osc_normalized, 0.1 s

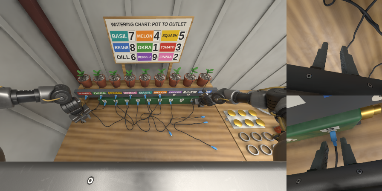R 597 -452 70, 46 0 -89, 1 -100 0, 27. L 419 407 132, 6 8 -99, 78 -63 0, 27. Base. Head 0 52. Camera 126 0 780, 62 0 -79, 0 -100 0

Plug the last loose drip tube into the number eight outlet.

[-0.073, -0.022, 0.037, 0.011, 0.042, -0.078, 0.52, 0.000, 0.000, 0.000, 0.000, 0.000, 0.000, 0.52, 0.000, 0.000, 0.000, 0.000, 0.000]
